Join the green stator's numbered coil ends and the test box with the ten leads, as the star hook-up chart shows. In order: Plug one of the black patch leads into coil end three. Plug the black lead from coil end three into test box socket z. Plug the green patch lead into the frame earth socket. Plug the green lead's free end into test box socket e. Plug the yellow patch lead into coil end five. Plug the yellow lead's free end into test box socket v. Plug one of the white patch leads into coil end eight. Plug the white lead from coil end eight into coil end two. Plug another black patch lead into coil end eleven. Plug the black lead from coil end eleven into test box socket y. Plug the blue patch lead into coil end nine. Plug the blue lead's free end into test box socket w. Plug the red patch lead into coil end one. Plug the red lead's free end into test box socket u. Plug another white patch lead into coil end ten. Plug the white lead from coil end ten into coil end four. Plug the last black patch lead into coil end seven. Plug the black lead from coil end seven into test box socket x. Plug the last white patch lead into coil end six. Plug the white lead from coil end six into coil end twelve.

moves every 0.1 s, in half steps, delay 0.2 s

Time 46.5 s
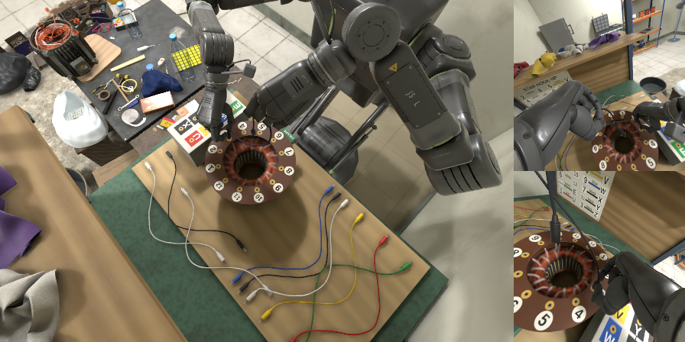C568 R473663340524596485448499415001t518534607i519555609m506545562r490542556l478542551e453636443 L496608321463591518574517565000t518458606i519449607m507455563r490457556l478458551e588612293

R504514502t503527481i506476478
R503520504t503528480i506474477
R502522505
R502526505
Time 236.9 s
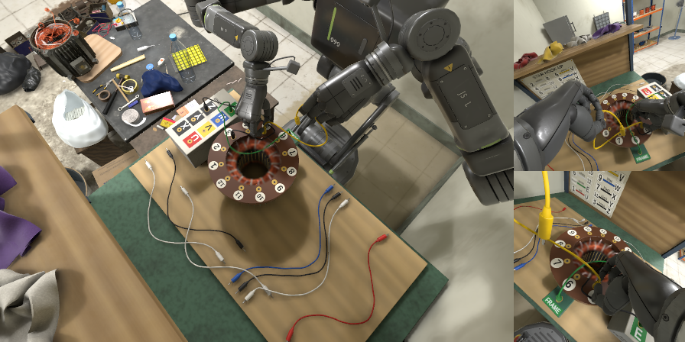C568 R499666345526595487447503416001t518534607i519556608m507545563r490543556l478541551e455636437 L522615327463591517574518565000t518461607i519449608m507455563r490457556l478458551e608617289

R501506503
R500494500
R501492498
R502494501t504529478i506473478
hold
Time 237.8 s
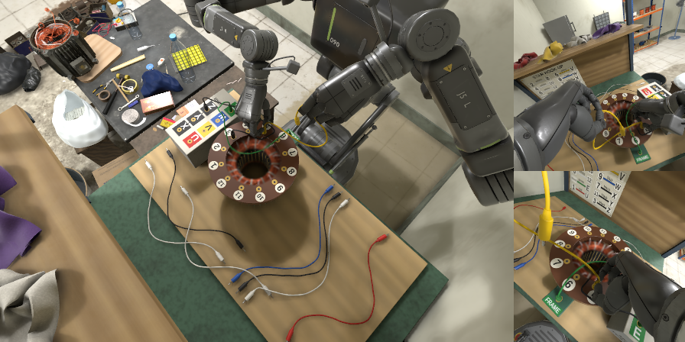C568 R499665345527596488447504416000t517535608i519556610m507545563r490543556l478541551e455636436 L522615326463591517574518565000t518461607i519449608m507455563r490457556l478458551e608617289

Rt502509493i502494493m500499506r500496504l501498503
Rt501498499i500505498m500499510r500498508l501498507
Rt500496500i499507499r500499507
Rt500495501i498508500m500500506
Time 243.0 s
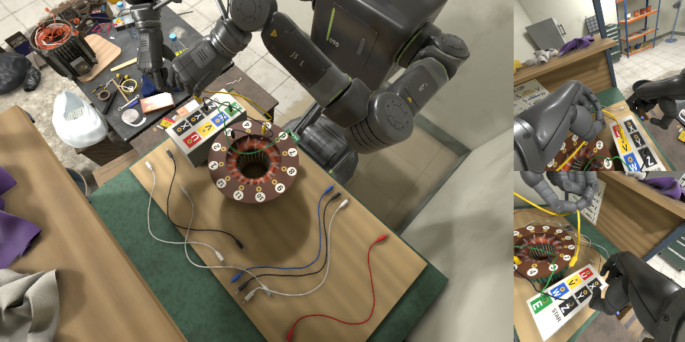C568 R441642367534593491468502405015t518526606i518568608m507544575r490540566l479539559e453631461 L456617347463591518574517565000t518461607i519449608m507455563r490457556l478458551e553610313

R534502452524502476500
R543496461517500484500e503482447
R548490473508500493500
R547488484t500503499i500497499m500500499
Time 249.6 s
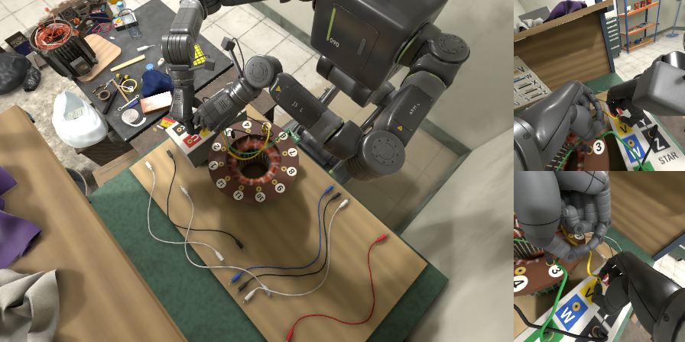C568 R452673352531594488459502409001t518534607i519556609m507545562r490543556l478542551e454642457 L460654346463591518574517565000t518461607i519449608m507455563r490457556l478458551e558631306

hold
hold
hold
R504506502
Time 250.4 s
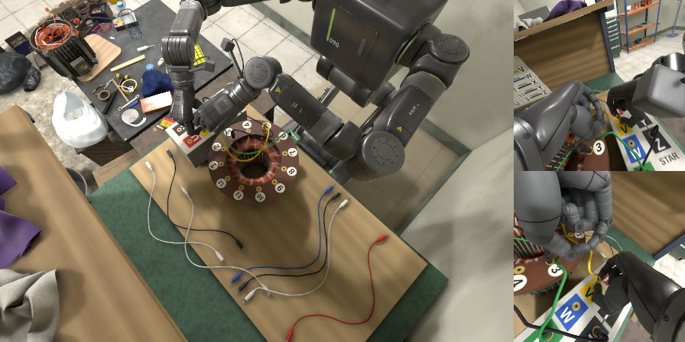C568 R452674352531594489459503409001t518534607i519556609m507545562r490543556l478542550e454643457 L460654346463591518574517565000t518461607i519449608m507455563r490457556l478458551e558631306

Ri506474477
hold
hold
R503492499
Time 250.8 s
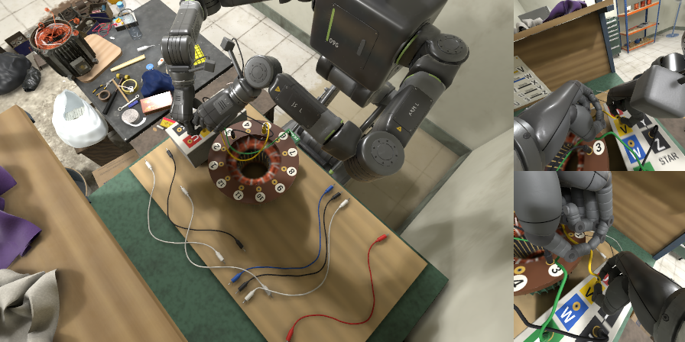C568 R452673352531594489459503409001t518535608i519556609m507545562r490543556l478542550e454642457 L460654346463591518574517565000t518461607i519449608m507455563r490457556l478458551e558631306

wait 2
R503494499 Lt502485490i503513491m500500501r500500501l500500501
R503496499t502522485i504479484 Lt501495495i501502496m500501505r500501504
Rt500508496i501492496 Lt500508500i499489500m500501506r500502508l501502504
Rt500499500i500501500 Lt500513500i498484500m500501509r500502505l501503507
R504498500i500502500 Lt499516502i497483501m500500507r500500502l501502506
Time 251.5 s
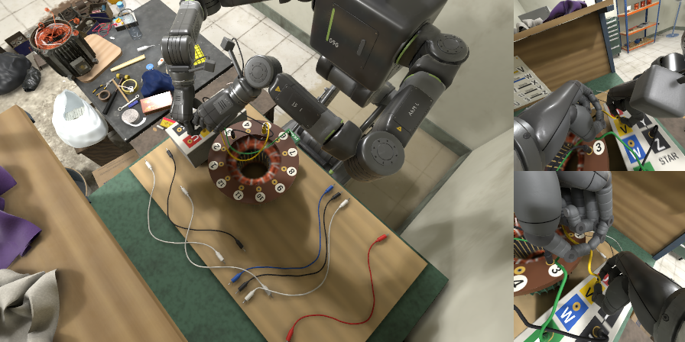C568 R452673352531594489459503409001t518535608i519556609m507545562r490543556l478542550e454642457 L460654346463591518574517565000t518461606i519448607m507456566r490458558l478458552e558631306

Rt500498500i500503500 Lt499508501i498492500r500500502
Rt501497500i500503500 Lt500502499i500498500l500500502
R502500501t500495499i499506499m500499504r500499502l500499501 Lt500499499i500501500
Rt500497499m500498507r500500504l501498505 Lr500500502
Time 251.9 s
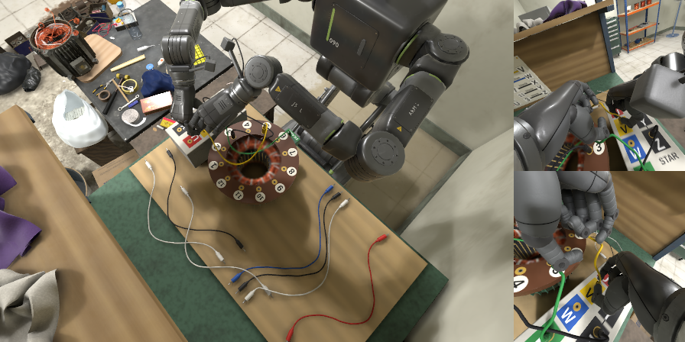C568 R452673352531594489459503409004t518533608i519558609m507545562r490543556l478542550e454642457 L460654346463591518574517565015t517474607i517431607m507456574r490459564l479461559e558631306

Rt499499499m500498507r500499504l500498504
Rt500501499i500501499m499500506r500498507l501498506
Rm499501505r500498505
Rt500501500r500500503l501500504
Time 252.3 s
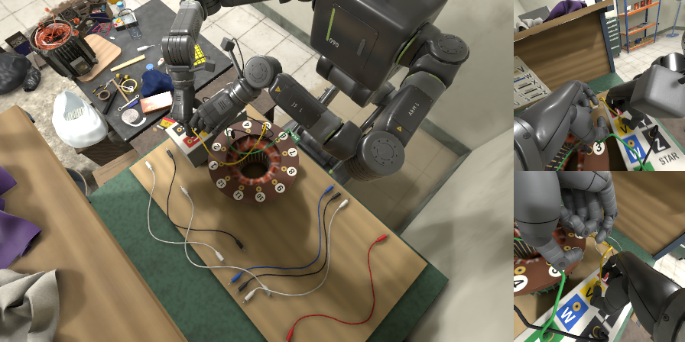C568 R452673352531594489459503409008t517530607i518563608m507543569r490542560l478540555e454642457 L460654346463591518574517565014t517474606i517432607m507456574r490459565l478461559e558631306

R502492501t500497500i500503500r500500502l500500502 L504496497500502500500
R493472505t499495500i499504500m500500501 L507482488500512500500
R486446509 L511466474500522500500
R492420516t500498500r500499501 L519448465499528502500e540478471
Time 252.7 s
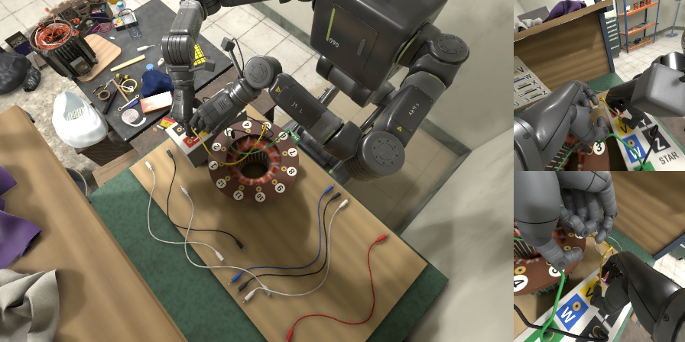C568 R452673352531594489459503409010t518529606i518565608m506544573r490541565l479539559e454642457 L460654346464591518575517564014t517474606i517432607m507456574r490459565l478461559e558631306

R501404523e495456509 L525440461499528502500e544474471
R508396527e497452510 L528440465500522500500
R510398528 L525450475500516500500
R508414524 L515468485
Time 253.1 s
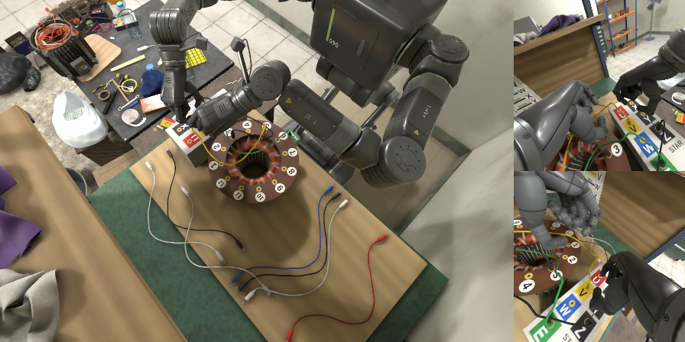C568 R450654357531595489458503409014t517526606i517567608m506543574r490540566l478539559e453634458 L464642339468591525586517548014t517474606i517432607m507456574r490459565l478461559e567626300

R507434517
R504462509
hold
hold
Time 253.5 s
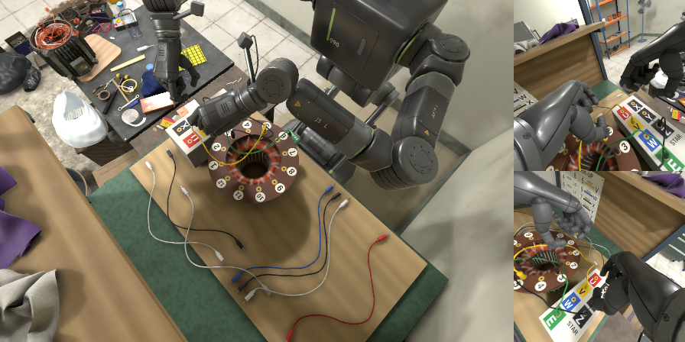C568 R451640360531595489458503409014t517526606i517567608m506543574r490540566l478539559e453628459 L466639337469591526588517545014t517474606i517432607m507456574r490459565l478461559e569625299

L504498500
hold
hold
R503500499
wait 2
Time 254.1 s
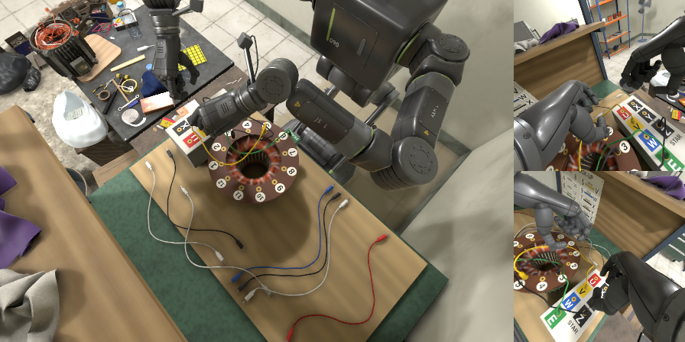C568 R451640360531594489459503409014t517526606i517567608m506543574r490540566l478539559e453628458 L466639337469591526588517545014t517474606i517432607m507456574r490459565l478461559e569625299

hold
L522496480501496498500
L544494460498490495500
R504498500 L564490439497484492500
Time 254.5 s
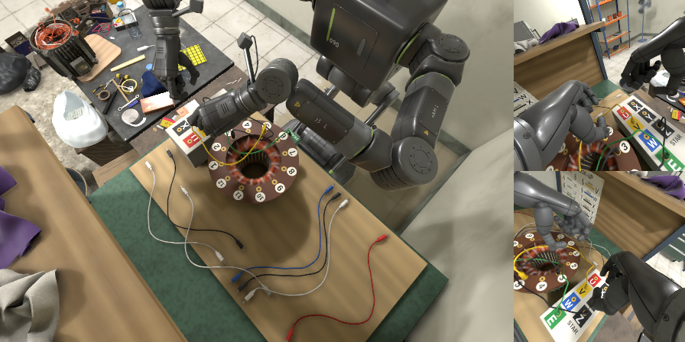C568 R451641360531594489459503409014t517526606i517567608m506543574r490540566l478539559e453628458 L466639337469592526588517545014t517474606i517432607m507456574r490459565l478461559e569625299

R509498500 L573488430498482490500
R531500501 L578488424497480489500e565486475
R558500501500502500500 L578488424497480489500e568480479
R584500503 L578488424497480489500
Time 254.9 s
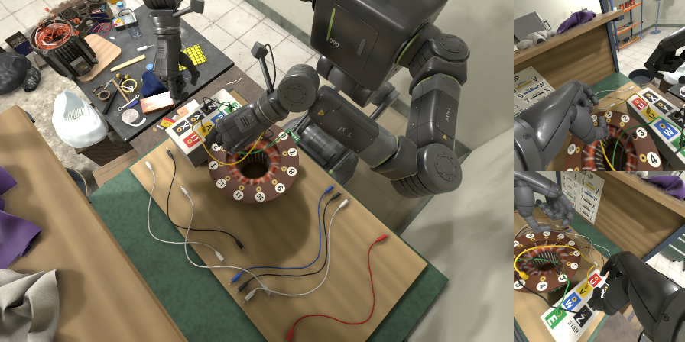C568 R453641360531594489459503409014t517526606i517567608m506543574r490540566l478539559e453629459 L481637322472594520582512556014t517474606i517432607m507456574r490459565l478461559e582623293

R601500506497504501500 L578488424497480489500
R608504505 L577490425497480489500
R611504504498502499500e499488493 L577490423497480489500
R609502503498502499500 L573496421497480489500
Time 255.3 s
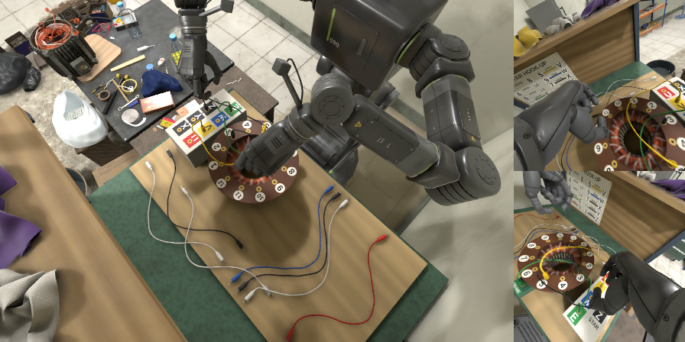C568 R469641361530595487457502410014t517526606i517567608m506543574r490540566l478539559e453628460 L495636308476596515575509566014t517474606i517432607m507456574r490459565l478461559e592621290

R609502503 L570504417496478486500
R609502503500504500500 L562516415496480486500e551500497
R609504503 L556528414497480489500
R606508501498502499500 L545540415496482491500
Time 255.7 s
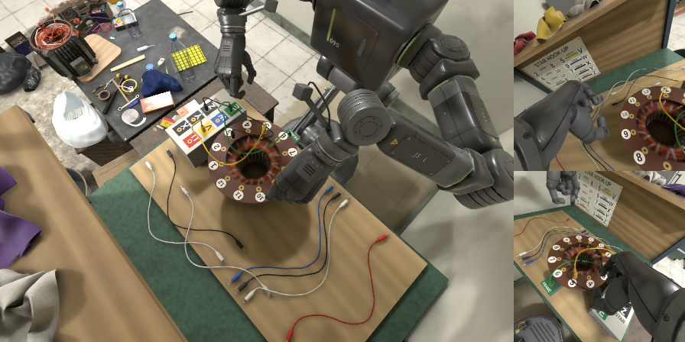C568 R491642362530594486455501411014t517526606i517567608m506543574r490540566l478539559e453626457 L509636291482598510565504576014t517474606i517432607m507456574r490459565l478461559e604621289

R607514495498502499500 L536552415496482491500
R602522486 L524562420497484492500
R600530478500502500500 L516570422497486492500
R591540469 L510574424497486494500
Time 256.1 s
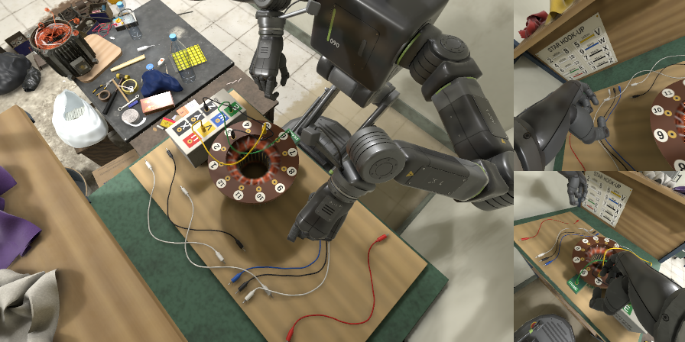C568 R516646360530594485453500412014t517526606i517567608m506543574r490540566l478539559e454622439 L519647271488599506554502584014t517474606i517432607m507456574r490459565l478461559e613625289

R581548461498502499500 L507574427497486494500e500520500
R572558454 L506574429497486494500
R562560447 L505572430497488494500
R557564444e543530423 L506574429497488494500
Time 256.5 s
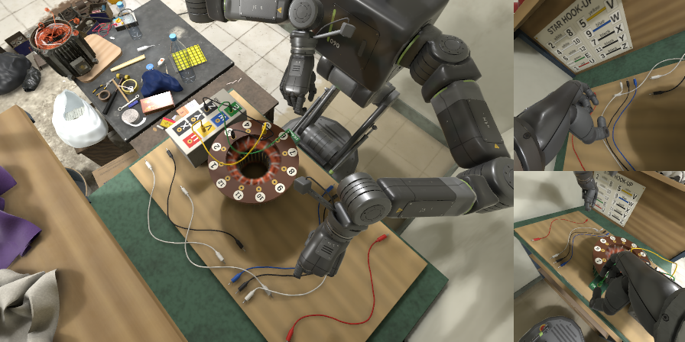C568 R531654353529594484452500412014t517526606i517567608m506543574r490540566l478539559e459622423 L521661257492600504546500589014t517474606i517432607m507456574r490459565l478461559e613629288

R552562444 L507576427497488494500
R546554452 L505574426497488494500
R535542464 L505572430497488494500
R518522482 L503558443496488495500
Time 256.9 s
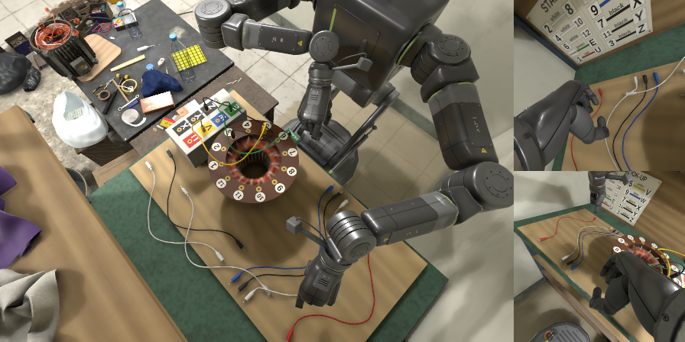C568 R544668340530594484452500412014t517526606i517567608m506543574r490540566l478539559e470630404 L522679239497600502538499593014t517474606i517432607m507456574r490459565l478461559e608635289

L504544457497492496500
L502522479496496498500
L501506494
hold
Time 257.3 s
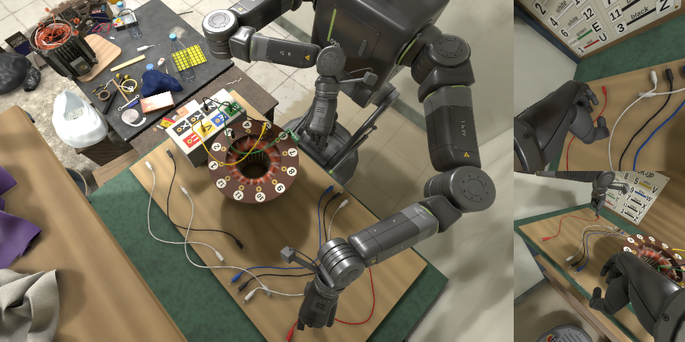C568 R546671338530594484452500412014t517526606i517567608m506543574r490540566l478539559e472632401 L523689229500600501532499595014t517474606i517432607m507456574r490459565l478461559e602639289

hold
hold
R499498502
R496498503 L495496504
R497498505
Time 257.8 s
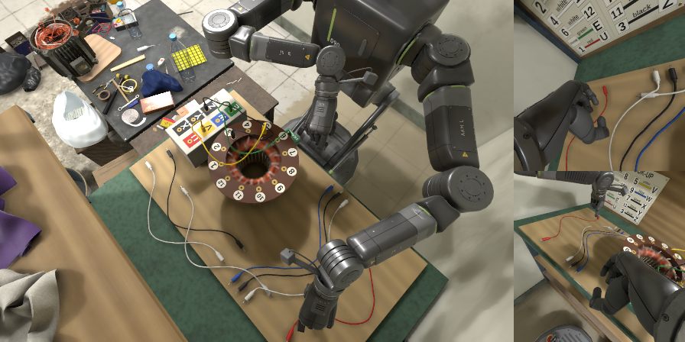C568 R546671338530594484452500412014t517526606i517567608m506543574r490540566l478539559e472632401 L523689229500600500532500595014t517474606i517432607m507456574r490459565l478461559e602639289

hold
hold
hold
L495516509500486500500t500497500i500504500
L490536515500474500500t500497499i500503499
